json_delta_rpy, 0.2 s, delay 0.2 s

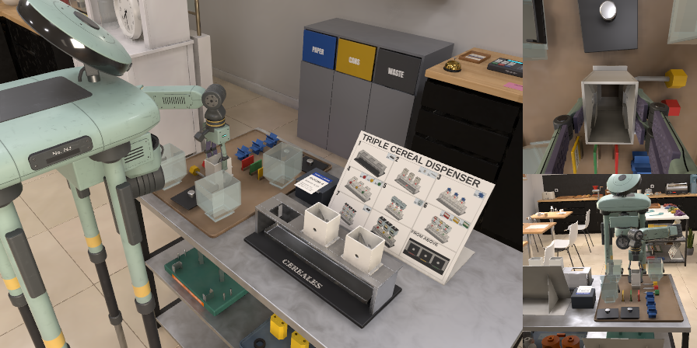R 563 70 101, 0 -1 -100, 1 100 -1, 55. Base. Camera -250 -961 892, 59 59 -54, 71 -71 0

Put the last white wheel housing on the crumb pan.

{"arm": {"position": {"x": 3.8, "y": -14.2, "z": 25.5}, "rotation": {"roll": -0.1, "pitch": 0.0, "yaw": 6.2}, "grip": 0.39}}
